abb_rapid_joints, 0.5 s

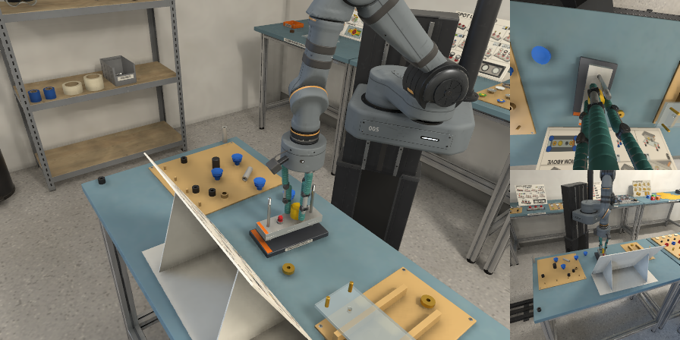R joints -31 93 38 134 -2 9 103, 324 -159 72, 0 0 -100, -23 97 0, 31. Torso joints 868. Base. Camera 1089 20 678, -79 -30 -54, -37 93 2
MoveAbsJ [-31.4,93.0,38.3,133.6,-2.4,9.4,102.6], vmax, fine, tool0;
g_MoveTo 31.4;
Set_torso [867.8];
Set_base [0.0,0.0,0.0];

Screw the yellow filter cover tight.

MoveAbsJ [-29.4,91.1,38.1,134.7,-2.5,8.4,61.8], vmax, fine, tool0;
g_MoveTo 46.4;
